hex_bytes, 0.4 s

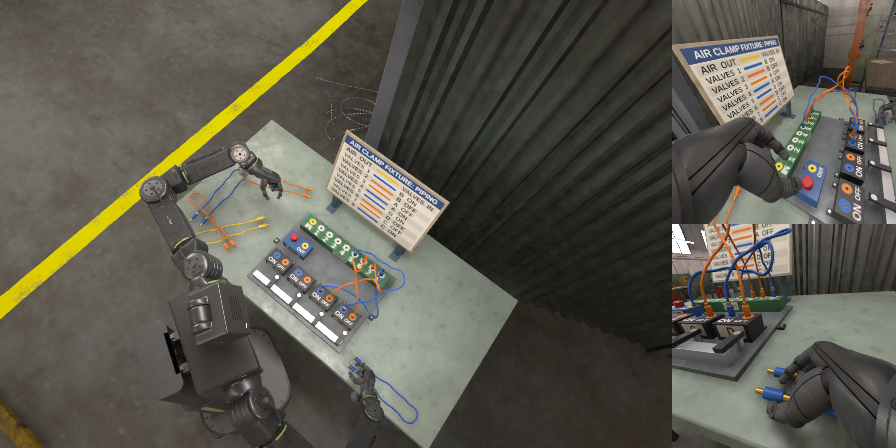R 230 1647 175, -55 69 47, 65 0 76, 15, tips 12 20 104, 13 59 105, 5 37 62, -9 34 56, -18 33 50. L -91 1370 730, 10 82 -56, -98 0 -18, 14, tips 12 -21 104, 13 -58 105, 5 -36 62, -9 -34 55, -18 -33 50. Base. Camera 1652, 9 90 42, 100 -10 0

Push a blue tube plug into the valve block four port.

7E27FA818800800800D2C80080080080B7EA7FB800800800800800800800800800800800800800800800D47800800800800800800800800800800800800800800800800800800
